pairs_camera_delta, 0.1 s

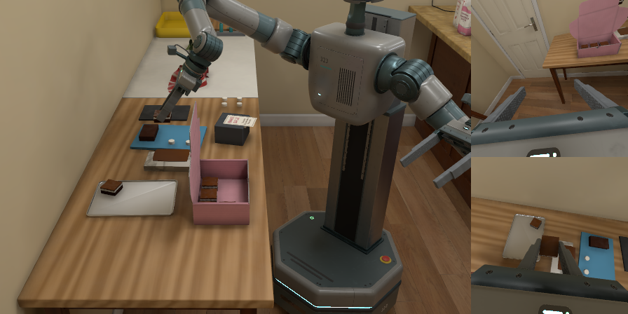R -227 -135 1522, -57 71 40, -1 -50 87, 44. L 471 36 1237, -80 60 -1, -28 -35 90, 128. Base. Camera 1708, -1 -86 -51

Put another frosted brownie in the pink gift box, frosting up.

R: position x=+58 y=-39 z=+13 rotation rx=+0.5 ry=+0.4 rz=-0.2 grip=-1 | L: position x=+0 y=+0 z=+0 rotation rx=-0.1 ry=+0.0 rz=-0.1 | base forward=+0 left=+0 turn_left=+0.0
